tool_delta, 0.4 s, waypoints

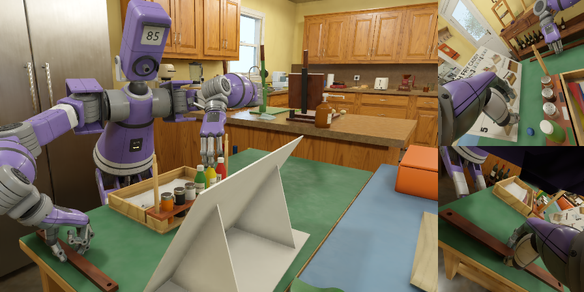R -335 409 576, 0 100 0, 62 0 79, 18, tips 14 29 125, 23 62 125, 6 62 125, -11 43 56. L -22 250 777, 6 100 -4, 10 4 99, 34, tips 15 -23 124, 24 -71 125, 7 -72 125, -10 -40 66. Base. Camera 424, 0 26 97, 100 -1 0

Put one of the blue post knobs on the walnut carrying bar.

R500500500500500500485t503525492i499488496m499488494r500500500 L479505508504506535500t500500500i500500501m500501501r500500500 B500500500
